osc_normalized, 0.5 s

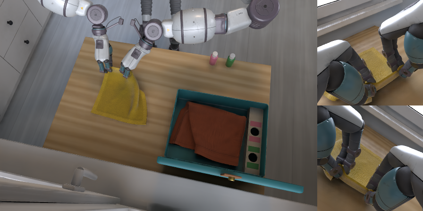R 585 -245 822, 12 5 -99, 99 -12 11, 0, tips 21 50 152, 25 72 155, 5 70 154. L 607 -163 825, -1 -34 -94, -88 45 -15, 0, tips 23 -54 151, 28 -71 155, 5 -66 153. Camera 1217 38 1873, -37 -4 -93, 0 100 -4

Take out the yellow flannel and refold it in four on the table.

[-0.059, -0.006, -0.056, 0.000, 0.000, 0.000, 1.00, 0.000, 0.000, 0.000, 0.000, 0.000, 0.000, 0.000, 0.000, 0.000, -0.059, -0.015, -0.054, 0.000, 0.000, 0.000, 1.00, 0.000, 0.000, 0.000, 0.000, 0.000, 0.000, 0.000, 0.000, 0.000]
